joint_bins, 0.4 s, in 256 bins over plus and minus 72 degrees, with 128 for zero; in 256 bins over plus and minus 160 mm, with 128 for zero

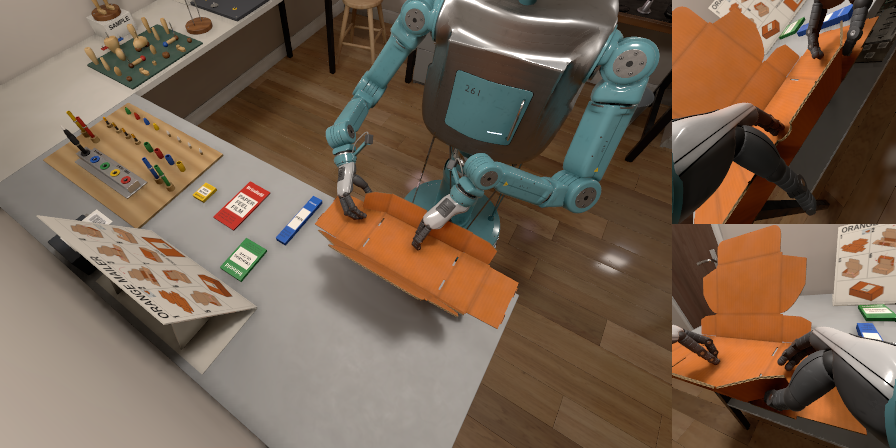R joints 10 27 -7 109 58 -53 27, 492 -165 33, 2 75 -66, 100 -3 0, 43, tips 15 17 124, 21 75 125, 5 76 125. L joints 36 13 -48 112 11 -87 31, 466 25 19, -3 1 -100, -93 38 3, 96, tips 14 16 120, 21 -103 125, 4 -103 125. Torso joints 240. Base. Camera 1017 117 853, -44 -33 -83, -54 84 -5

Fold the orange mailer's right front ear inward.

147 119 112 122 108 117 136 123 127 119 129 128 133 129 128 131 129 128 128 128 128 128 128 128 255 128 128 128 128 128 128 128 127 129 128 128 128 128
